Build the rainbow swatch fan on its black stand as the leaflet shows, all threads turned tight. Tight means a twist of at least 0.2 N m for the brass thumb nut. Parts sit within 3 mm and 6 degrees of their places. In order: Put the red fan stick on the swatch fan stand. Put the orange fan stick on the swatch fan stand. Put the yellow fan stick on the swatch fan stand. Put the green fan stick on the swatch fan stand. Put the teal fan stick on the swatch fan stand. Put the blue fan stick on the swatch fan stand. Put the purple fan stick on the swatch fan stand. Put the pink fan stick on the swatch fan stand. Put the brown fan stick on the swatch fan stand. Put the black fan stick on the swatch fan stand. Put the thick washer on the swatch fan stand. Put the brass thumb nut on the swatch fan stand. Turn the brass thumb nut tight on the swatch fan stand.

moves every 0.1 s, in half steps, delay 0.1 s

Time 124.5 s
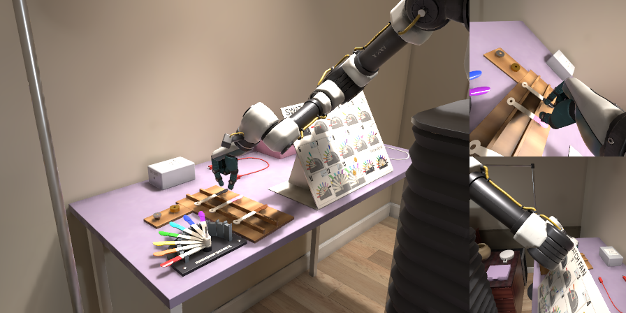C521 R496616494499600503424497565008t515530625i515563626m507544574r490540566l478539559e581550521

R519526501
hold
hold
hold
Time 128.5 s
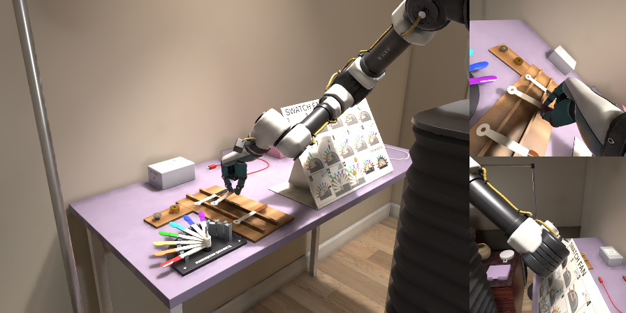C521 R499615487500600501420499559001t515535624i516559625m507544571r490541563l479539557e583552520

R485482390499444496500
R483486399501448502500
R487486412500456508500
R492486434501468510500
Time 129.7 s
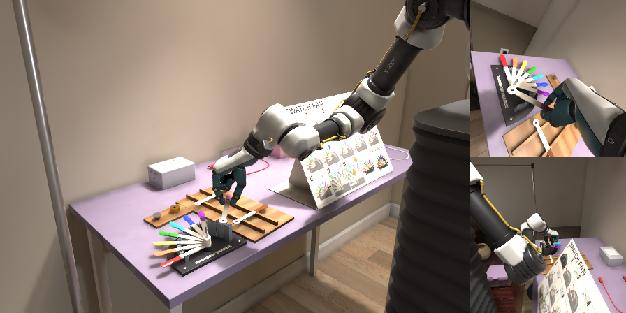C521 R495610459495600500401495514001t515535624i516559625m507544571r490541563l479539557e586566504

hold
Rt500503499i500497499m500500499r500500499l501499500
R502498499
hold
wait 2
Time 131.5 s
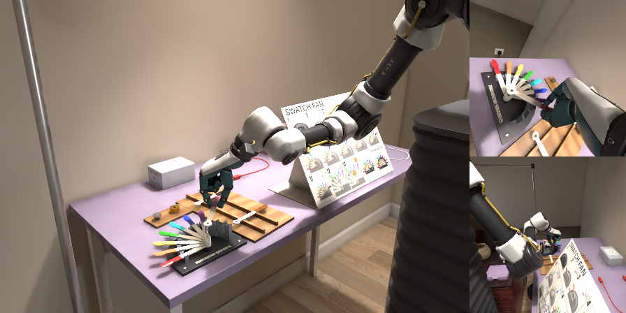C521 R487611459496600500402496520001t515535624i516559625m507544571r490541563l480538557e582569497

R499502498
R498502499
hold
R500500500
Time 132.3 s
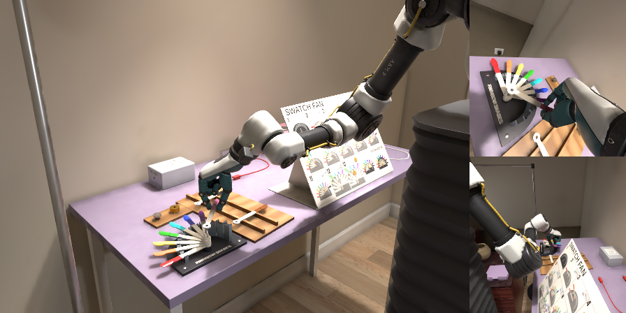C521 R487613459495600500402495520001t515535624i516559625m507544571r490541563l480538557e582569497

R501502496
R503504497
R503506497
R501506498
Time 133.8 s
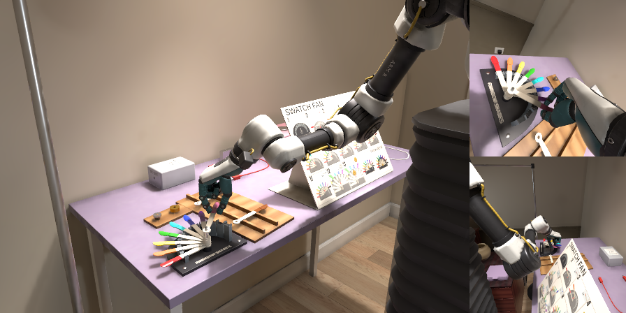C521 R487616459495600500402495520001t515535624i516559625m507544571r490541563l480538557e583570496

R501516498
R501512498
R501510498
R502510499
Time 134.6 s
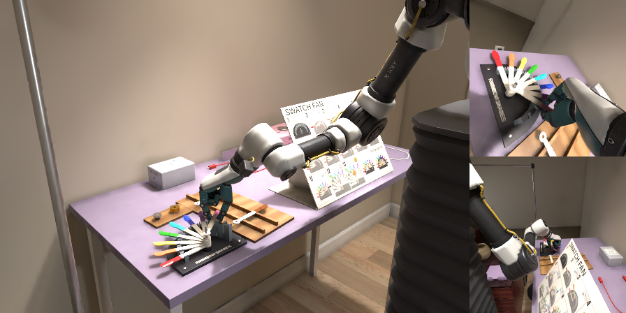C521 R487620459495600500402496520001t515536624i516559625m507544571r490541563l480538557e584571494

Rt500502499i500498499
Rt500501500i500499500
Rt500499500i500501500
Rt500497500i500503500
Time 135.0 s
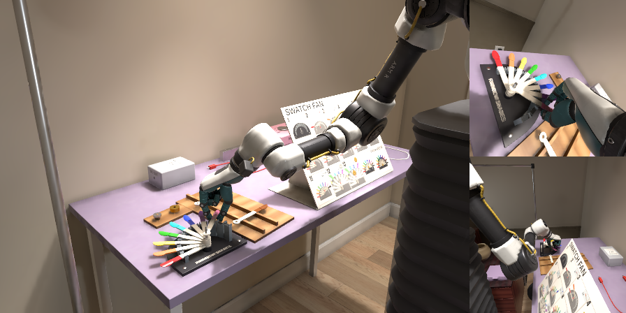C521 R487620459495600500402495520002t515535624i516560626m507544571r490541563l480538557e584571494

Rt500497500
hold
R501494498t500498500m500500502r500500501l500500501
R502478499r500500502
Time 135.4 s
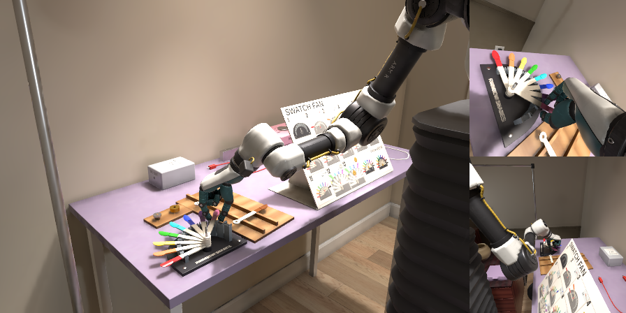C521 R487620459495600500402496520006t515532624i516562625m507544571r490541563l479538557e584571494

R506460498502504499500
R515444500509516495500m499500502r500500502l500500501
R529446509514528492500t501499500l500501501
R546476541512534497500
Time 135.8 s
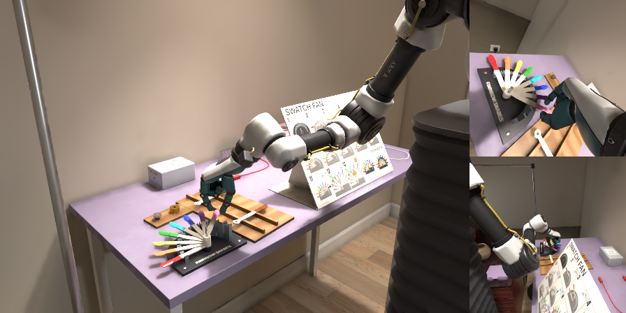C521 R490611460498600505404497529007t515531624i516563625m506544573r490541565l479538559e583571493

R560514577503534505500m500500501
R574538596499536511500
R580540590494536510500
R582526557493538504500
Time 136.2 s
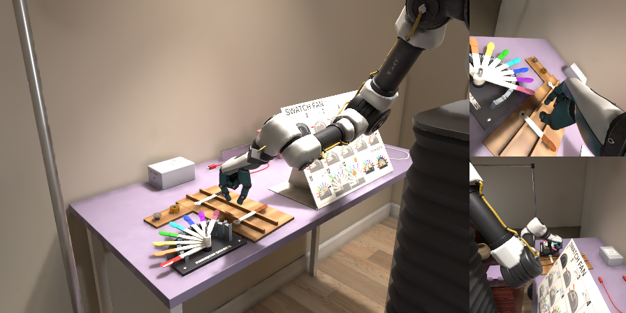C521 R503617476495600506414492551008t515531624i516563625m506544574r490541566l479539559e593565508

R574510521494536500500
R551506499495528497500
R531510494497518497500
R511508495
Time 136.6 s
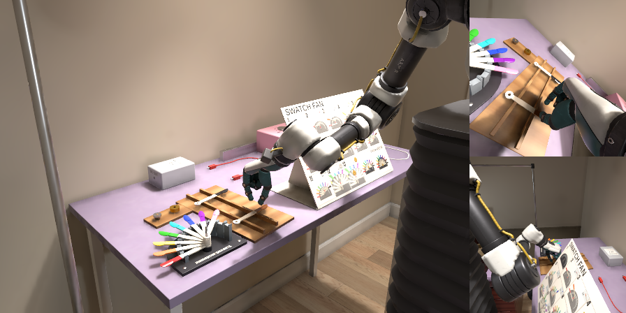C521 R514619479495600503425495566008t515531624i516563625m506544574r490541566l479539559e599565510

R503504497
hold
hold
hold
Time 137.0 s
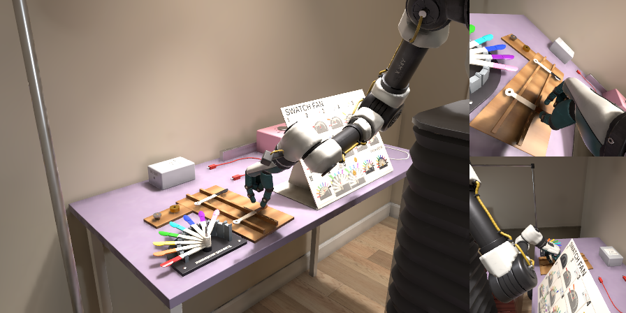C521 R515620479496600503426495568008t515531624i516563625m506544574r490541566l479539559e600566508

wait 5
R499498496
hold
hold
R499498498
hold
R499504498
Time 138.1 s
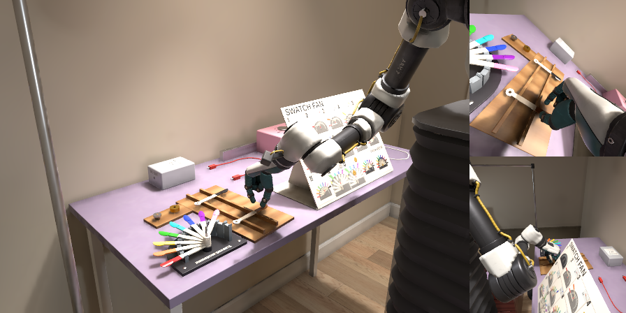C521 R514620479496600503426495568008t515531624i516563625m506544574r490541566l479539559e600566508

R499514496502502499500
R498522494
R500522494
R501516498
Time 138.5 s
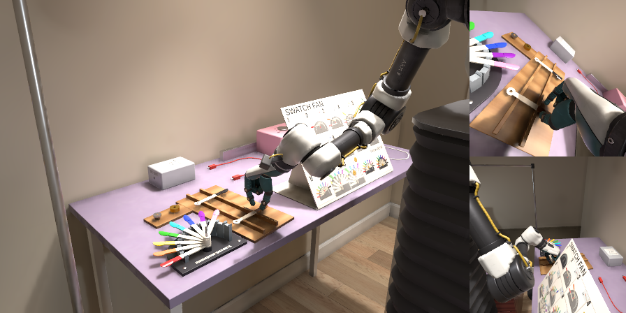C521 R514623479497600503427495568008t515531624i516563625m506544574r490541566l479539559e601569505

R501508498
R499504498
hold
hold
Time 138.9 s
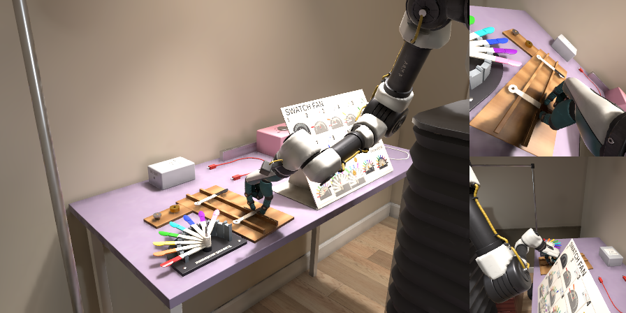C521 R514626479497600504427495568008t515530624i516563625m506544574r490541566l479539559e602569504

hold
Rt500504500i500496500
hold
R499496498i500495500
Rt500504500i500495500
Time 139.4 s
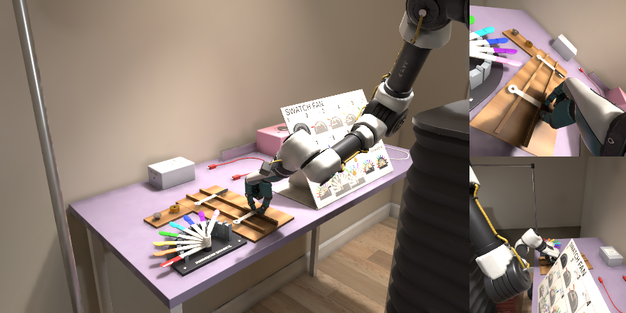C521 R514625479497600503427495568003t515533624i516559626m506544574r490541566l479539559e602569504

Ri501495500
Rt500502499i500497499m500500499
Rm500500498r500500499l500500499
Rm500500497r500500498l500500498
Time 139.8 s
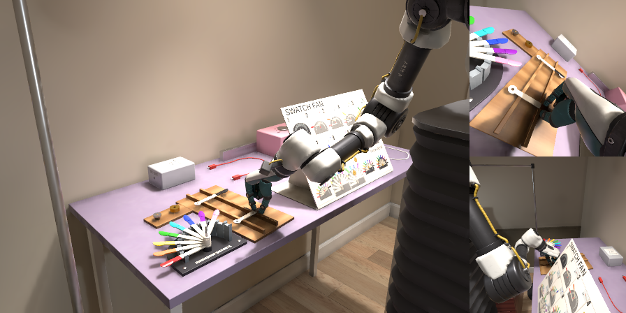C521 R514625479497600503427495568002t515534624i516558626m506544574r490541565l479539559e602569504

R501488498r500500497
R501474498
R498454494502500499500
R495440489506498500500
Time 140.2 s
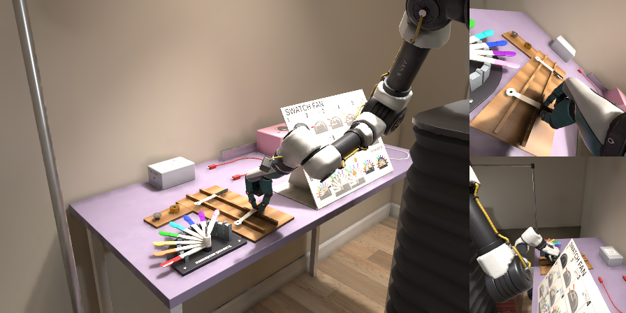C521 R514621478497600504427495568002t515533624i516558625m506544572r490541563l479539557e601568506

R481436470510498499500
R460446444507500496500
R441460421502500493500
R436476409497496495500
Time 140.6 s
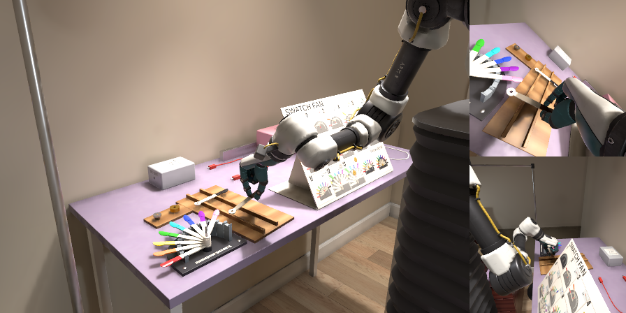C521 R508611470498600508426494567002t515533624i516558625m506544572r490541563l479539557e593573494

R450488414495484497500
R475496432494470502500
R498498453495464503500
R509500473495470505500
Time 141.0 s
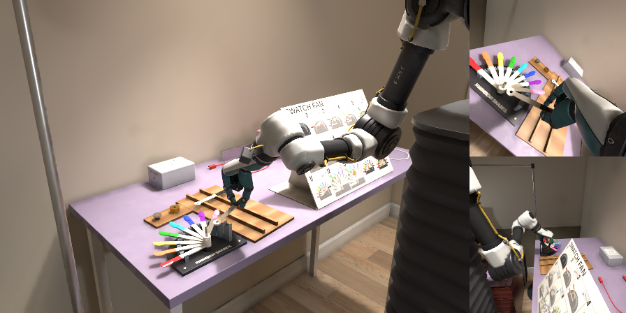C521 R501610456499600505418496557002t515533624i516558625m506544572r490541563l479539557e589577482

R508498485497480503500
hold
R501498496
R501498498498500501500
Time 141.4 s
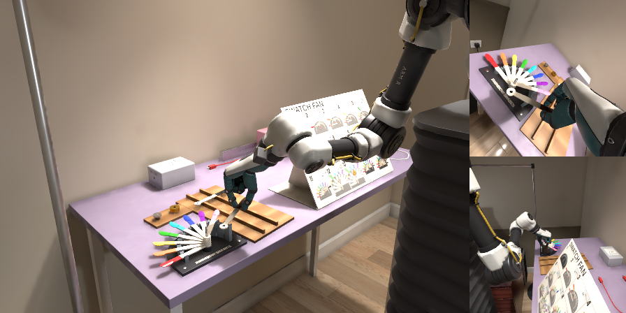C521 R502610454497600503412496547002t515533624i516558625m506544572r490541563l479539557e593577483

R501498498
hold
Rt501502500m500500499l501500500
hold
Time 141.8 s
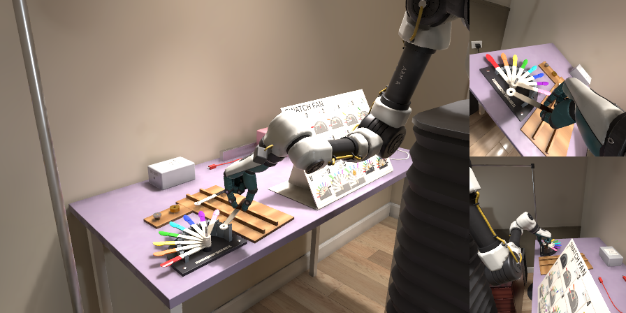C521 R502610454497600502412496547003t515533624i516558625m506544571r490541563l479539557e593577484

Ri500499500
Rl501499500
Ri500499499
hold
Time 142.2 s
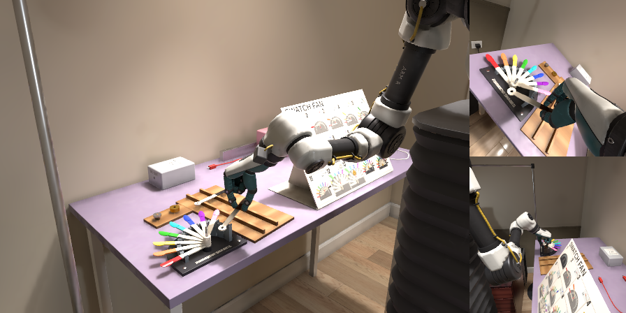C521 R502610454497600502412496547003t515534624i516558626m506544571r490541563l480538557e593577484

hold
hold
hold
hold
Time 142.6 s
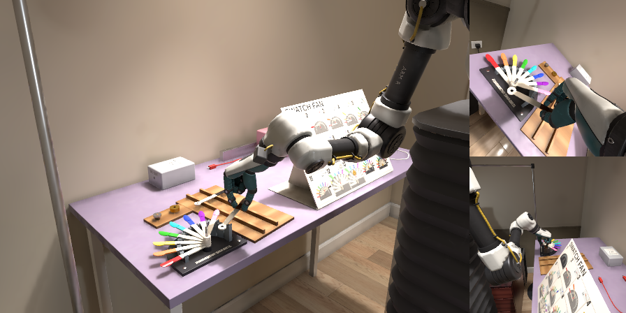C521 R502610454497600502412496547003t515533624i516558625m506544571r490541563l480538557e593577484

R482496503500502500500
R465494509500504500500
R459494511
R465498509
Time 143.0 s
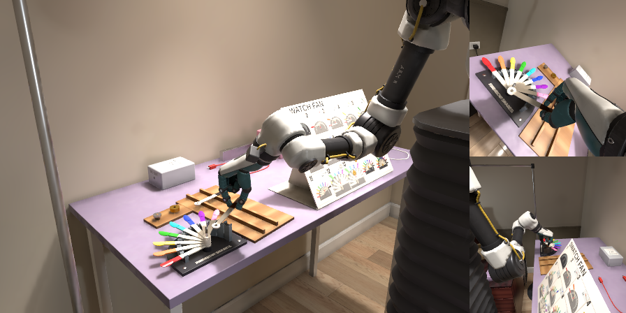C521 R497610455497600502413496549003t515533624i516558625m506544571r490541563l480538557e588576485

R478500504
R492502500
R499502498
R500504500
